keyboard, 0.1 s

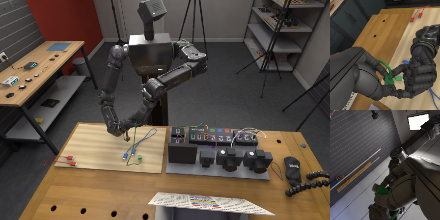R -132 676 643, 62 -49 -61, 62 -16 76, 8, tips 12 24 104, 13 53 105, 5 38 52, -8 36 47, -18 35 43. L -136 655 640, -2 96 28, 65 -20 73, 7, tips 13 -25 104, 13 -51 106, 6 -38 53, -8 -34 49, -18 -34 44. Base. Camera 925, -2 68 74, 100 4 0

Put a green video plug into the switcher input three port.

R> z3 thumb 0 -2 0 index 1 1 0 L> x7 ring 0 -1 -1
